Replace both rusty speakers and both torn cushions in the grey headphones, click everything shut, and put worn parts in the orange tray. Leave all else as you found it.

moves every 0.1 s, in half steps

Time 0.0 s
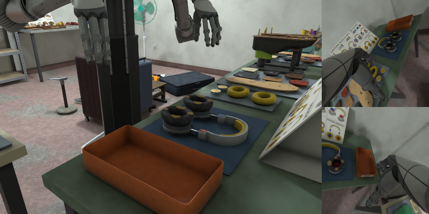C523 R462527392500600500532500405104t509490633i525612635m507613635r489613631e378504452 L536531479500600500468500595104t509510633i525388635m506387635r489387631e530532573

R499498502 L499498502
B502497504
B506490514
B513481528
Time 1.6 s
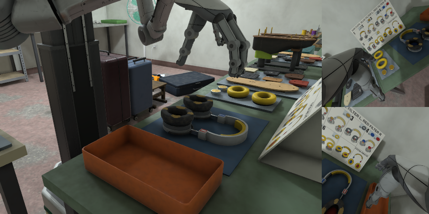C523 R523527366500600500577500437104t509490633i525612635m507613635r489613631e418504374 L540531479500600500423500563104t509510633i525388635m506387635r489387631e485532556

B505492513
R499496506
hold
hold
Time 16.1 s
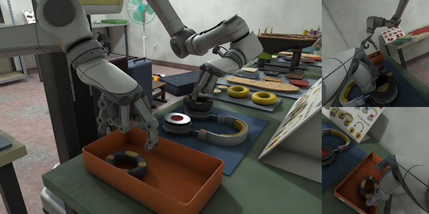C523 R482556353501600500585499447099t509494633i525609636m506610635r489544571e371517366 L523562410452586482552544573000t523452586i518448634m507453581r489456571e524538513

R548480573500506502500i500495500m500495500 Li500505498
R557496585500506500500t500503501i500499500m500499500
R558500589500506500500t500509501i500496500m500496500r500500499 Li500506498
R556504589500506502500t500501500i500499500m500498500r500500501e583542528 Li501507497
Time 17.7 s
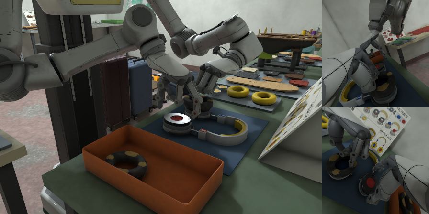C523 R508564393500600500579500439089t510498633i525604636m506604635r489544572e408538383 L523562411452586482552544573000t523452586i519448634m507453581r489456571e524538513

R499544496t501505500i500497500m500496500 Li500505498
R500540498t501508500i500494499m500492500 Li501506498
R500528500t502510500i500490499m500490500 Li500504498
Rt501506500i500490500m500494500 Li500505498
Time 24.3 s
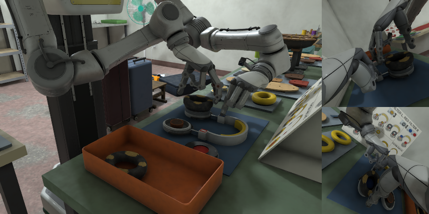C523 R525562415500600500579500439102t509492634i526610636m507611636r489544571e430539395 L543570403452586482552544573000t523452587i518448635m507453581r489456571e533526498

R500534500t501506500i500496500m500495500
R500524500t501508500i500493500m500491500
Rt502510500i500491500m500490500
Rt501504500i500492500m500495500
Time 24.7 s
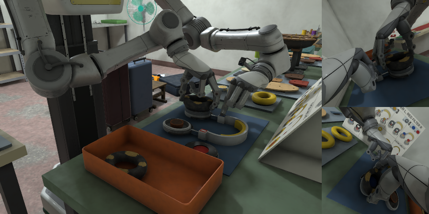C523 R526566415500600500579500439085t510501634i526602636m507602636r489544571e428540396 L543570403452586482552544573000t523452587i518448635m507453581r489456571e533526498

Rt500499500i500497500m500500499
Rt500503501i500501500m500499500
Rt501514501i499497501m500494500r500500498
Rt501523500i499491501m500489500r500500497
R500496498t501526499i499489501m500487499r500500497
R500490498t501524499r500500497e506494492
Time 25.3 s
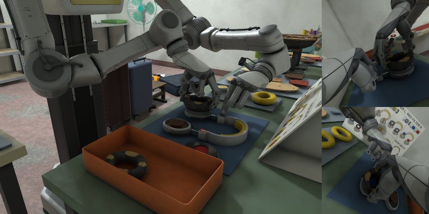C523 R525566415500600500579500439082t511503634i526601636m507601635r489544568e428540396 L543570403452586482552544573000t523452587i518448635m507453581r489456571e533526498

R501482498t500524499r500500497
R500478500t500523499r500500497
R500472500t500523499r500501497
R500472500t500523499r500501497
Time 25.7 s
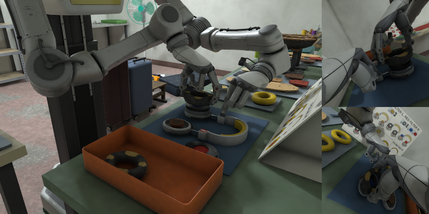C523 R525561415500600500579500439082t511503634i526601636m507601635r489544565e430539395 L543570403452586482552544573000t523452587i518448635m507453581r489456571e533526498

R500482500t500523499r500501497 Li499500500
Rt500523499r500501497
Rt500523499
Rt500523499r500501498 Li500501499
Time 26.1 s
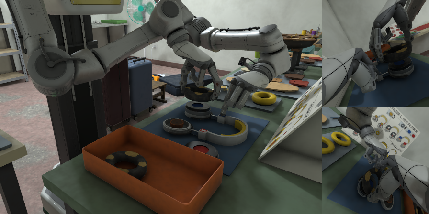C523 R526559416500600500579500439082t511503634i526601636m507601635r489546561e431539394 L543570403452586482552544573000t523452586i518447635m507453581r489456571e533526498

R496500493t500523499r500501499
R482500477t500523499 Li500502499
R469498456500502500500t500523499
R459496432500504500500t500523499e451492458
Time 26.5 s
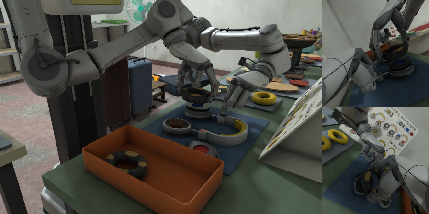C523 R522559411500600500579500439082t511503634i526601636m507601635r489546560e426539392 L543570403452586482552544573000t523452586i518446635m507453581r489456571e533526498

R456496412500506500500t500523499e443486450 Li500503499
R462496400t499523499e445482449 Li500505498
R471494396500504502500t499523499e452478452
R476494393500506502500t499523499e456474455 Li501505498
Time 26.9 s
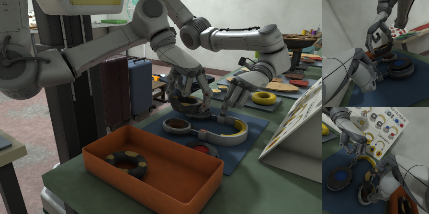C523 R514558390500600500577500436082t511503634i526601636m507601635r489547560e414535381 L543570403452586482552544573000t523452586i518447634m507453581r489456571e533526498

R478494392500506500500t499523499e457472457
R477494394500506500500t499523499e457472459
R477494394500506500500t499523499
R479494394t499523499
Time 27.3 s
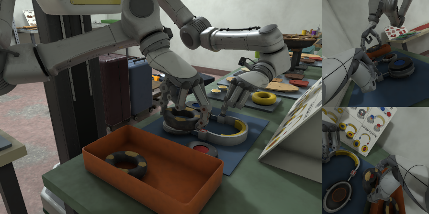C523 R509557367499600501574501433082t511503634i526601636m507601635r489547560e406529372 L543570403452586482552544573000t523452586i519448634m507453581r489456571e533526498

R479496396498504499500t499523499 Li500505498
R479504402498506499500t499523499
R482518418t499523499
R490542451500504500500t499523499 Li500506498
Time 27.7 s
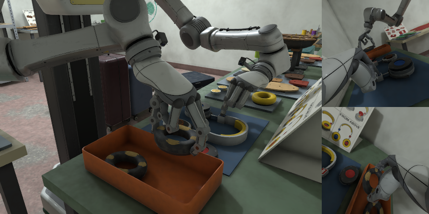C523 R505558347500600501572501431082t511503634i526601636m507601635r489547560e399524367 L543570403452586482552544573000t523452586i519448634m507453581r489456571e533526498

R495562479t499523499e490512511
R499564496t499523499 Li501506498
R500554502t498523499
R501538504t498523499
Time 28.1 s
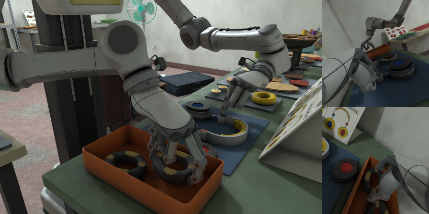C523 R504571344499600501571501430082t511503634i526601636m507601635r489547560e398527370 L543570403452586482552544573000t523452586i519449634m507453581r489456571e533526498

R500524502t499515500i500493501m500492500 Li500504498
Rt500504500i500498500m500498500
Rt500499500i500501500m500501500 Li500505498
R500500502 Li500503499
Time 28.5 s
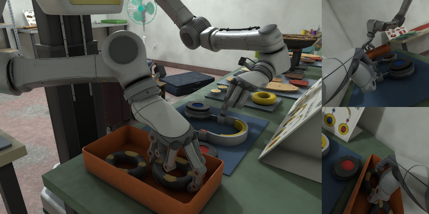C523 R504573344500600500571500430084t511502634i526602636m507602635r489547560e398528371 L543570403453586482552544573000t523452586i519448634m507453581r489456571e533526498

Ri500501500m500501500
Rt500499500i500501500m500501500 Li500505498
Rt499497500i500504500m500504500
Rt499491500i500507500m500507500r500498504
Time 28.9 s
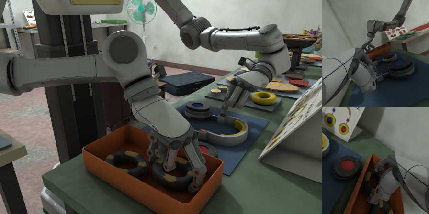C523 R504573344500600500571501430090t510499634i526605636m507605635r489546560e398528371 L543570403452586482552544573000t523452586i519448634m507453581r489456571e533526498

Rt499493500r500499506
Ri499503500m500503500r500499507 Li501506497
R502494500r500499506
R502484500r500499505
